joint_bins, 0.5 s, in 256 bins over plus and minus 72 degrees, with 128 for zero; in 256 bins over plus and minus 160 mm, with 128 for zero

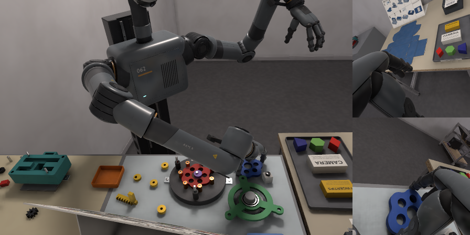R joints 98 32 -115 72 -18 47 96, 526 88 15, -5 -1 -100, -25 97 0, 53, tips 17 2 125, 29 102 125, 6 40 65, -17 97 123. L joints -1 64 56 123 80 -113 11, 371 504 281, 0 0 -100, -100 0 0, 96, tips 17 13 122, 29 -106 123, 6 -107 125, -18 -107 121. Torso joints 588. Base. Camera 941 -355 663, -73 36 -58, 52 85 -12

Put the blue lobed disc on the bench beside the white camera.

128 128 128 128 128 128 128 161 124 109 128 130 141 124 128 128 128 127 139 127 128 128 128 128 128 128 128 255 128 128 128 128 128 128 128 128 128 128 128 128 128 128 128 128
